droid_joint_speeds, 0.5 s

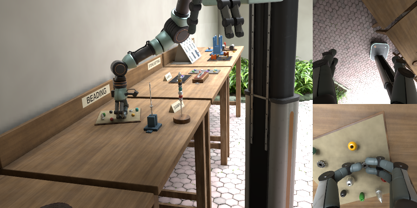R joints -10 34 74 39 -65 -61, 332 -475 7, 2 3 -100, 64 77 4, 6, tips 0 -14 128, 12 9 130, -12 9 130. L joints -18 137 122 123 -51 118, 411 361 448, 0 0 -100, 0 -100 0, 126, tips 0 75 145, 12 -74 147, -12 -74 147. Torso joints 926. Base. Camera 819 946 501, -41 -87 -28, -90 44 -7

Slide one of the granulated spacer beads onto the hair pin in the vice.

[-0.07, 0.08, 0.16, 0.05, -0.06, 0.09, 0.97, 0.000, 0.000, 0.000, 0.000, 0.000, 0.000, 0.000, 0.000, 0.000, 0.00, 0.00, 0.00, 0.00, 0.00, 0.00, 0.00, 0.000, 0.000, 0.000, 0.000, 0.000, 0.000, 0.000, 0.000, 0.000, 0.000, 0.000, 0.000, 0.000]
